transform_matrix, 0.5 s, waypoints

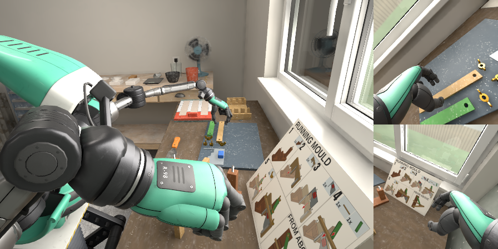R 450 -350 1168, 12 35 -93, 99 0 13, 36, tips 15 21 124, 24 72 125, 6 72 126, -10 41 66, -22 39 60. L 615 530 924, 1 0 -100, -98 21 -1, 39, tips 15 -20 124, 24 -73 125, 6 -74 125, -10 -40 66, -22 -39 60. Base. Camera 437 -600 1413, 0 92 -40, 100 -2 -6
right matrix: -0.048 0.992 0.118 0.450 0.939 0.005 0.345 -0.350 0.342 0.127 -0.931 1.168; gripper: 0.036; thumb: 0.015 0.021 0.124; index: 0.024 0.072 0.125; middle: 0.006 0.072 0.126; ring: -0.010 0.041 0.066; little: -0.022 0.039 0.060
left matrix: -0.207 -0.978 0.009 0.615 -0.978 0.207 -0.001 0.530 -0.001 -0.009 -1.000 0.924; gripper: 0.039; thumb: 0.015 -0.020 0.124; index: 0.024 -0.073 0.125; middle: 0.006 -0.074 0.125; ring: -0.010 -0.040 0.066; little: -0.022 -0.039 0.060
base: 0.000 0.000 0.000

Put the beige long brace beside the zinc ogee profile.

right matrix: -0.042 0.992 0.116 0.449 0.937 -0.001 0.348 -0.350 0.346 0.123 -0.930 1.168; index: 0.024 0.073 0.125; middle: 0.007 0.073 0.126; ring: -0.010 0.041 0.067; little: -0.021 0.039 0.060
left matrix: -0.207 -0.978 0.007 0.615 -0.978 0.207 -0.001 0.530 -0.001 -0.007 -1.000 0.876; index: 0.024 -0.074 0.125; middle: 0.006 -0.073 0.125; ring: -0.010 -0.040 0.065; little: -0.021 -0.039 0.060
